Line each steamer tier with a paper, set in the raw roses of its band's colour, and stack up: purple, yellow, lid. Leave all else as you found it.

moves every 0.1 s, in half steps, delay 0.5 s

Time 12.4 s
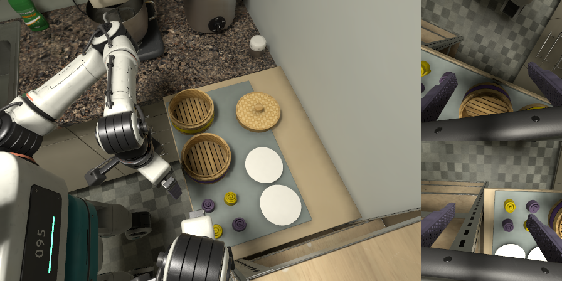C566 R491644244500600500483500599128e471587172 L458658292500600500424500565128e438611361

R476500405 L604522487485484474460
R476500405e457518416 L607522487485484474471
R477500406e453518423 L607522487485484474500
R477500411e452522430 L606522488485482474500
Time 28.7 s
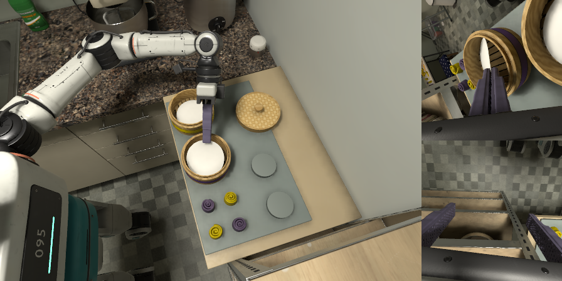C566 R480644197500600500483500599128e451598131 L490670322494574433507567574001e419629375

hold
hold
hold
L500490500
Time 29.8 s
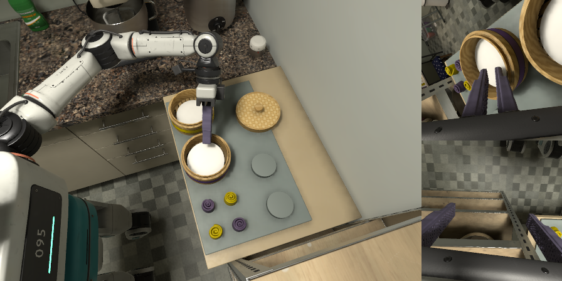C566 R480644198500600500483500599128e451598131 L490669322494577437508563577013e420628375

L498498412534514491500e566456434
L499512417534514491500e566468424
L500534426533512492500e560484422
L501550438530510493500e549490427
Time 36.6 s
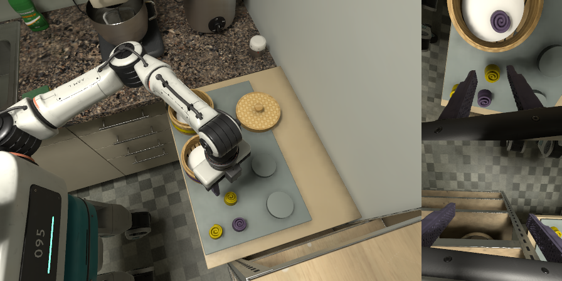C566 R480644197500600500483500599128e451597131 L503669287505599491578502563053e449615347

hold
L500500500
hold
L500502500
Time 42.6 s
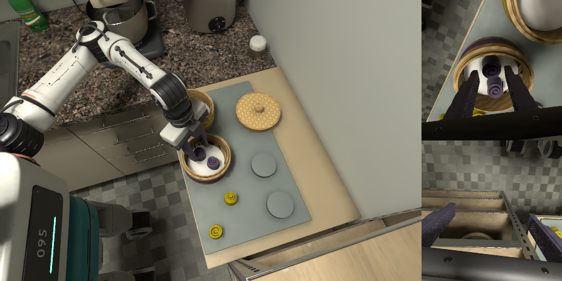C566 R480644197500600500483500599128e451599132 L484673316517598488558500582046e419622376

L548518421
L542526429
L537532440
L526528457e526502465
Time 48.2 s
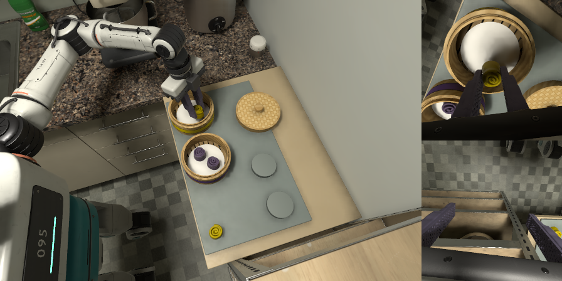C566 R480644197500600500483500599128e451599132 L482676351517598488557500582031e401623382

L500500500
hold
hold
L500486500
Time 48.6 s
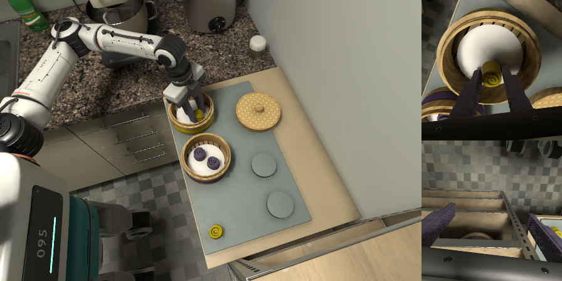C566 R480644197500600500483500599128e451599132 L482681351517598489557499582045e400625383

L500468500
Re500500500 L501446496e506480499
L502432487
L503442465
L505462439500500500508
L509484417
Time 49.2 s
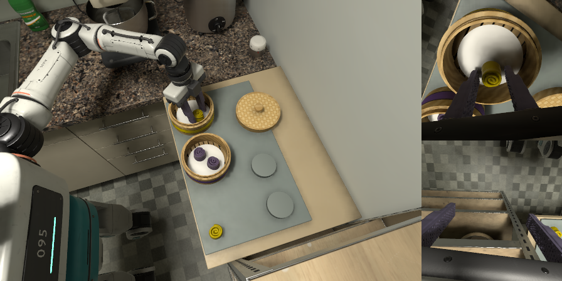C566 R480644197500600500483500599128e451599132 L482680351517598488557500582046e400625383

L511500404
L512506400
L512506397e561494471
L512506397e562488466
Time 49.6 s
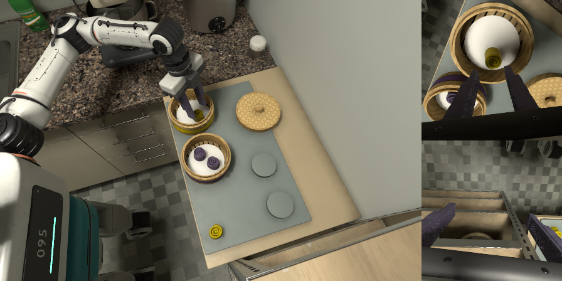C566 R480644197500600500483500599128e451599132 L482667347517598488557500582046e403621382

L510506398
L510506398
L510506398
L510506398
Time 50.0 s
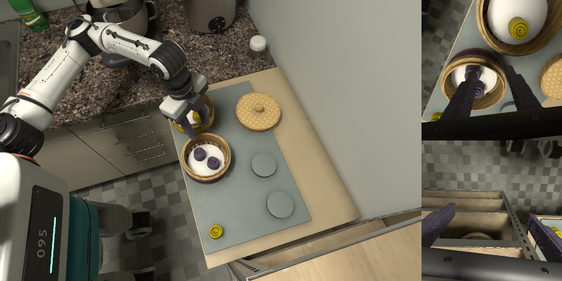C566 R480644197500600500483500599128e451599132 L485666327517598489557499582054e415620378

L512506400e561494438
L512508400e557490433
L512510400e553492428
L511514404
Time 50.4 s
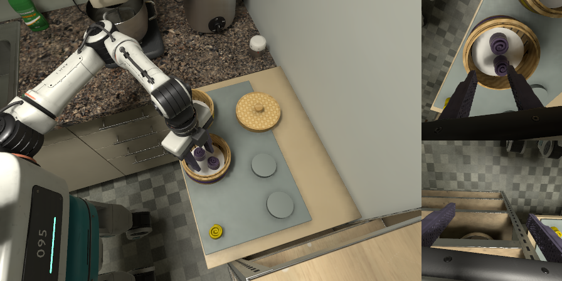C566 R480644197500600500483500599128e451598132 L488667304517598489557499582054e430618369

L509516414
L506514438
L504510461
L501506481
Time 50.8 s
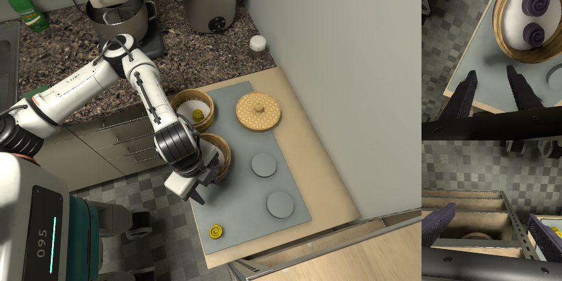C566 R480644197500600500483500599128e451598132 L490669282517598489557499582054e444616354

hold
hold
hold
L506520499497502500500
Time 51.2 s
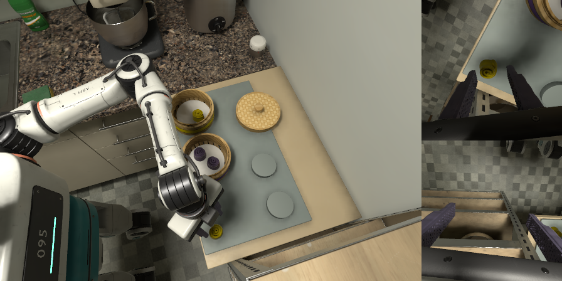C566 R480644197500600500483500599128e451599132 L493672264517598489557499582054e453617340

L508540499
L508548499
L508546493500500500492
L506536495
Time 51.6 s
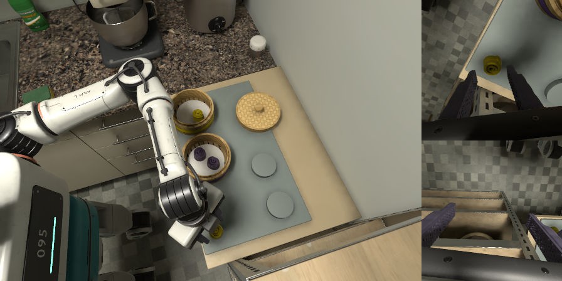C566 R480644197500600500483500599128e451599132 L493673261517598489557499582054e454617338

L504522498
hold
L500502500
L500500500500500500488
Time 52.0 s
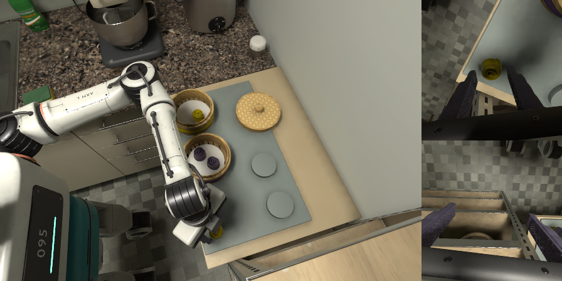C566 R480644197500600500483500599128e451599132 L494680261517598487558501581054e454621338

hold
L500500500500500500497
hold
hold
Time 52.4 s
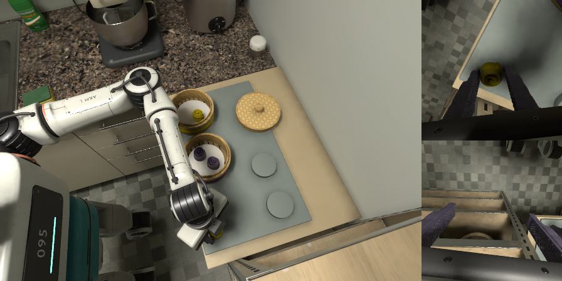C566 R480644197500600500483500599128e451599132 L495685260517598488558500581046e455624338

Re500500500 L500484500e499486502
L499466502e499474502
L497444515
L492430534
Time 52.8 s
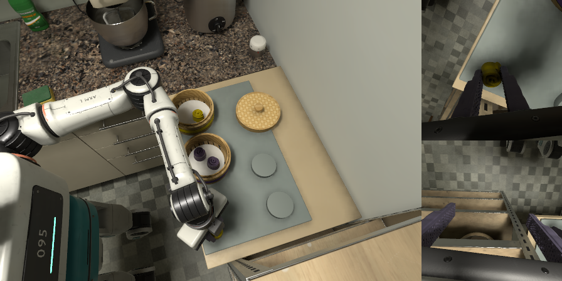C566 R480644197500600500483500599128e451599132 L495685260517598488558500581032e455624338

L487436558
L483452580
L480470595
L477484602
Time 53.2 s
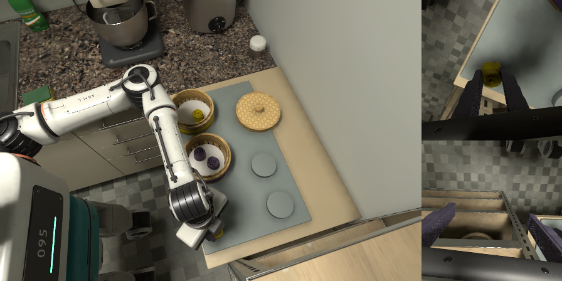C566 R480644197500600500483500599128e451599132 L495682260517598488558500581031e454621338

L476494604e435500579
L476498607
L476498607
L477498605
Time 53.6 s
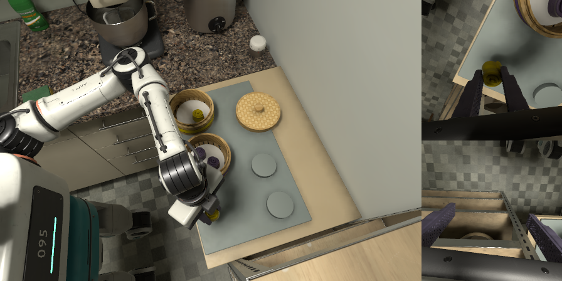C566 R480644197500600500483500599128e451599132 L492667275517598487558500581031e446616352

L477498605
L476498604
L476500607
L476498607e421504533
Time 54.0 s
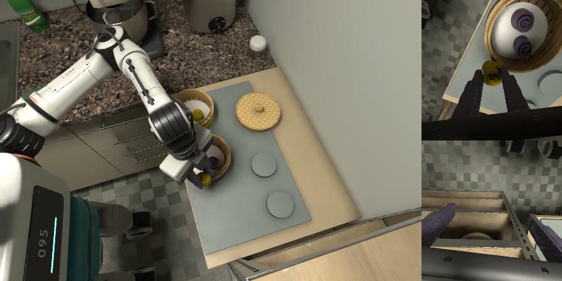C566 R480644197500600500483500599128e451599132 L487666295517598487558500581031e434617365

L477498605e423500527
L477498605e431498519
L477500602
L480498595
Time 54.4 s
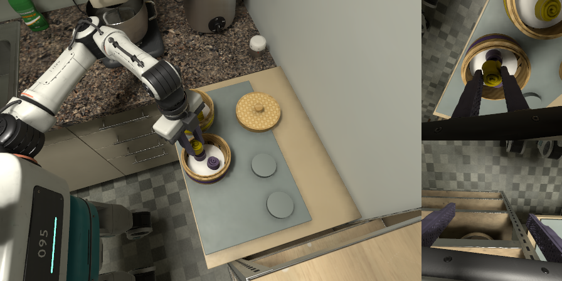C566 R480644197500600500483500599128e451599132 L481666319517598487558501581031e417620377

L486498569
L491498543
L495500521
hold
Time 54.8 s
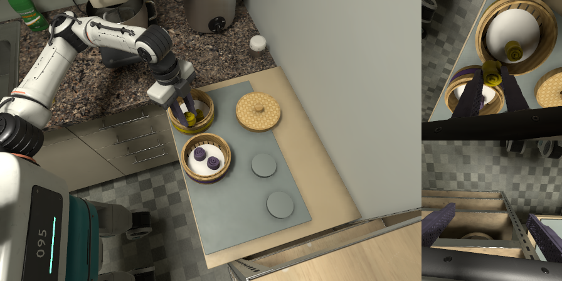C566 R480644197500600500483500599128e451598132 L476665342517598487558501581031e399620383

hold
hold
L498524499
L498550499501498498500
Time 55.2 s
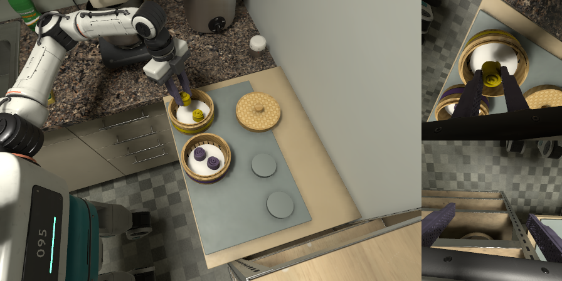C566 R480644197500600500483500599128e451599132 L472665358517598487558501581031e391621384

L498562499
L500560500
L500546500
L500528500500500500515
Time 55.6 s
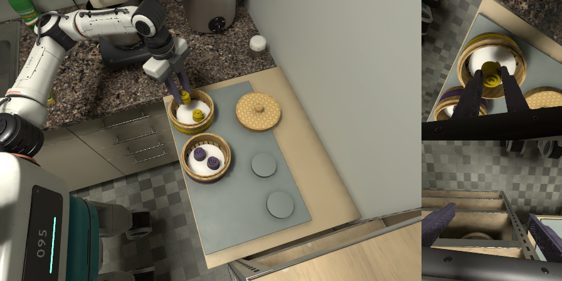C566 R480644197500600500483500599128e451599132 L472665359517598487558501581031e391621384

L500512500
hold
hold
hold
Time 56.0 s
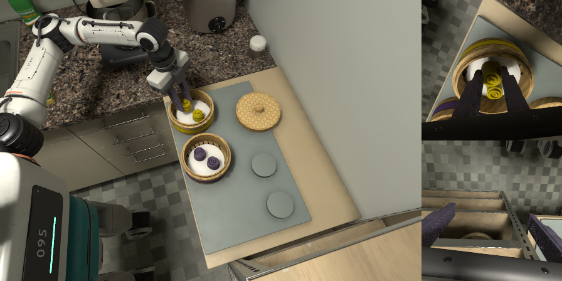C566 R480644197500600500483500599128e451599132 L472677359517598488557500582031e388623384

hold
hold
hold
hold
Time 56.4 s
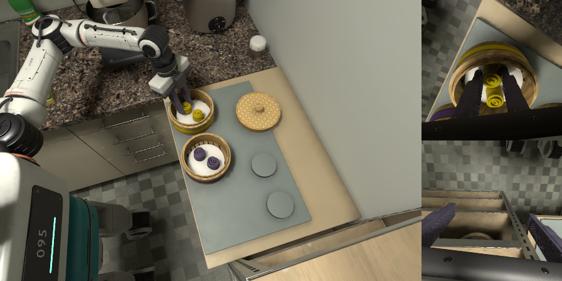C566 R480644197500600500483500599128e451598132 L471681359517598488557500582031e387624384

hold
L500480500
L502458501
L507438508
L517428517
L537446537498500499500
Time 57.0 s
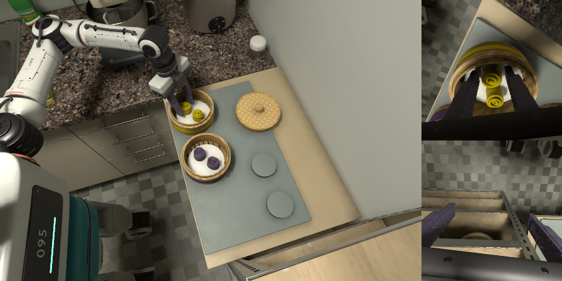C566 R480644197500600500483500599128e451599132 L471681359517598488557500582046e387624384

L554474552497500498482
L549494548498500496500
L535500536e521494495
L519502519
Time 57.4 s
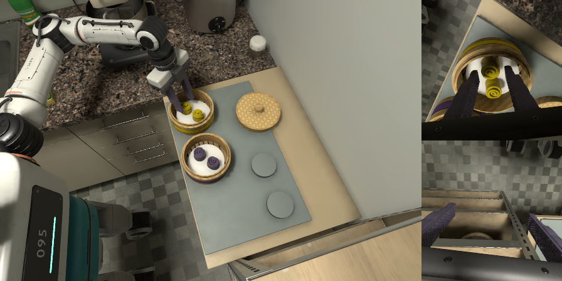C566 R480644197500600500483500599128e451599132 L472673359518598488557500582046e389623384

hold
L500502500500500500500
hold
hold
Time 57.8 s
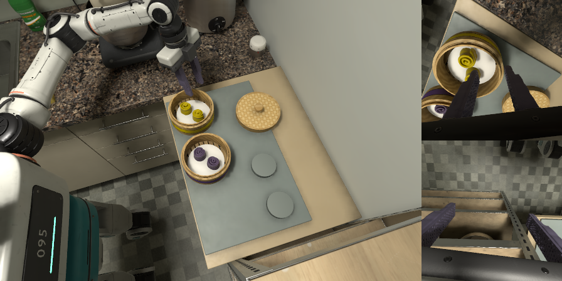C566 R480644198500600500483500599128e451599132 L481665369519597486558501582046e397622383

L500500500
hold
hold
L504522498
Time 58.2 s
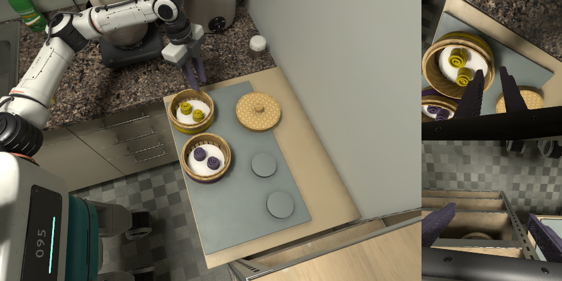C566 R480644197500600500483500599128e451598131 L484665371520597486558500582028e398621383

L508544493
L510550493
L510544493
L506532495
L504520495
L501510498
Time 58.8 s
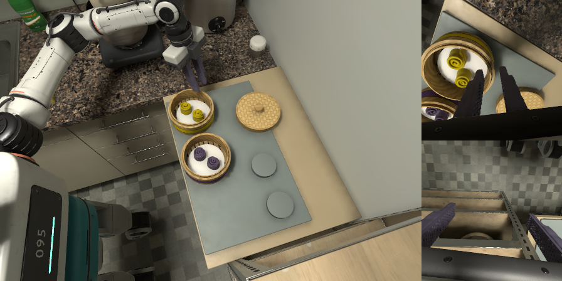C566 R480644197500600500483500599128e451598131 L484669371520597486557500582028e398621383

hold
hold
L500500500500500500472
hold
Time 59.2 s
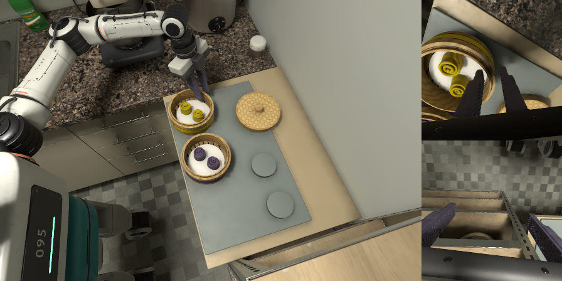C566 R480644197500600500483500599128e451598131 L486677369520597486558500582028e399624383

hold
hold
hold
hold
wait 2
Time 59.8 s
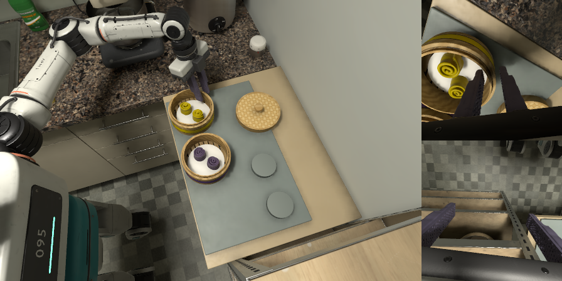C566 R480644197500600500483500599128e451598131 L486678369520597486558500582022e399624383

L502482501
L501462498
L501436488501500498500
L504414478
L507406463502500497500e526470492
L514410448505500496500
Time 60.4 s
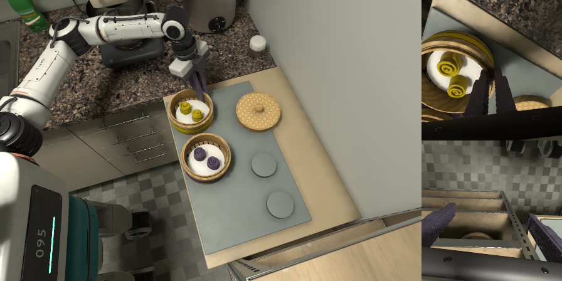C566 R480644197500600500483500599128e451598131 L486678369519597486558500582011e399624383

L515430432506500495500
L518456419505500496500
L520484408505500496500
L522504399505500496500
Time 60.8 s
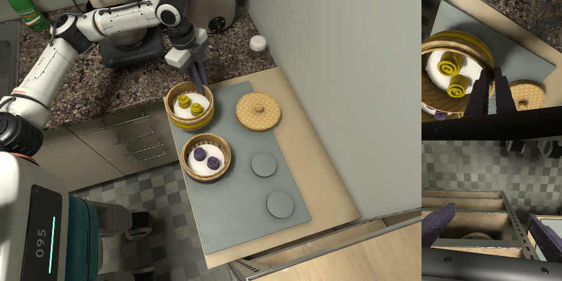C566 R480644197500600500483500599128e451598131 L487662366521597487557498582011e401621382

L522514399505500496500e547492477
L520514405504502495500e546488474
L515508429502502497500
L509506454501500498500
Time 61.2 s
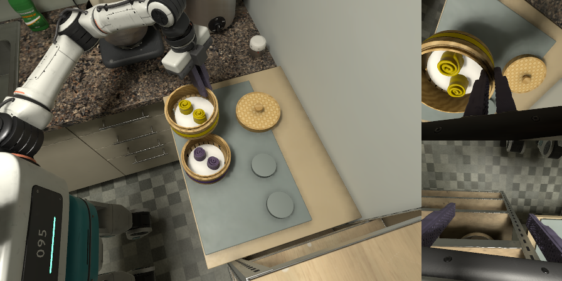C566 R480644197500600500483500599128e451598132 L491649350524597493557492582011e409616380

L504504478
hold
hold
hold
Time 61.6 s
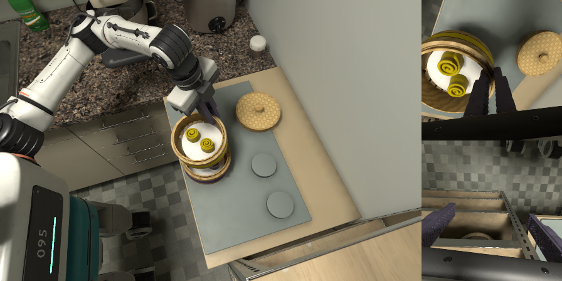C566 R480644197500600500483500599128e451598132 L496652329528596497557486581011e420614374

L501514498
L502528497
L501528498500502500500
L502518501
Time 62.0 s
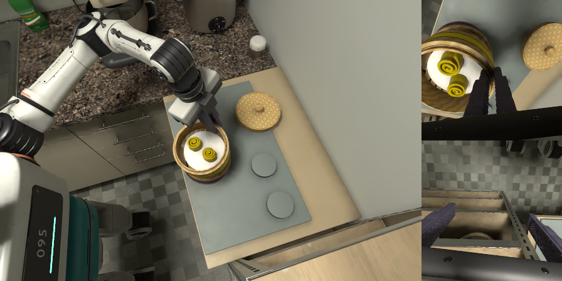C566 R480644197500600500483500599128e451598132 L497653325528596498557485581011e424613372

L504510505499500502500
L507506510498500503500
L507510510491500506500
L507518508486500509500
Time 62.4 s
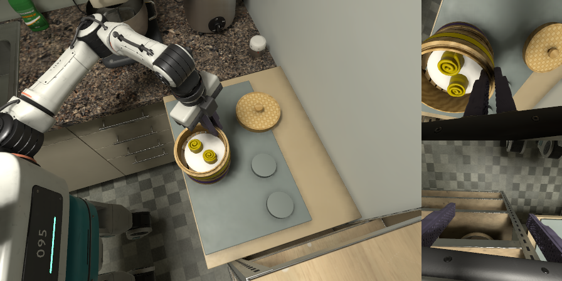C566 R480644197500600500483500599128e451598132 L497657324528596498557485581011e424615372

L505524506484500511500
L504522505488500509517
L500514503494500505500
L500504500
